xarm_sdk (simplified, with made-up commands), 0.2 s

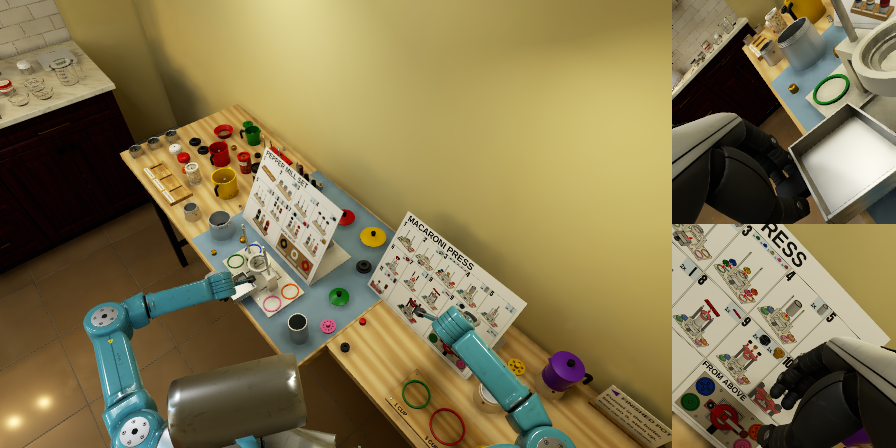R 483 -405 175, 0 0 -100, 77 -64 0, 27, tips 15 26 125, 24 68 126, 6 68 126. L 568 309 46, 2 0 -100, -64 -77 -2, 18, tips 16 -30 125, 24 -63 126, 7 -63 125. Base. Camera -84 -180 1199, 65 12 -75, 17 -99 0
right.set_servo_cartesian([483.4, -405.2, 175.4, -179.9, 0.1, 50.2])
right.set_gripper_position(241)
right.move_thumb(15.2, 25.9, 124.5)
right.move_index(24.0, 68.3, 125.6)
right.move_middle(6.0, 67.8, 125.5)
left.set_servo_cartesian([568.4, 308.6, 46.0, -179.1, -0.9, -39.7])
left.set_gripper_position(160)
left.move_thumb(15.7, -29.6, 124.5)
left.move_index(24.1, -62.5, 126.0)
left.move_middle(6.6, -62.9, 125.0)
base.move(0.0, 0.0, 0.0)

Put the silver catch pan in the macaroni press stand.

right.set_servo_cartesian([483.5, -405.5, 175.2, -179.9, 0.1, 50.2])
right.move_thumb(15.3, 25.6, 124.6)
right.move_index(23.9, 67.9, 125.8)
right.move_middle(6.0, 68.0, 125.6)
left.set_servo_cartesian([588.1, 292.4, 46.0, -176.1, -4.1, -39.9])
left.set_gripper_position(33)
left.move_thumb(18.2, -56.2, 114.8)
left.move_index(21.6, -47.6, 120.8)
left.move_middle(5.2, -51.2, 120.2)
base.move(-0.3, 0.0, 0.0)
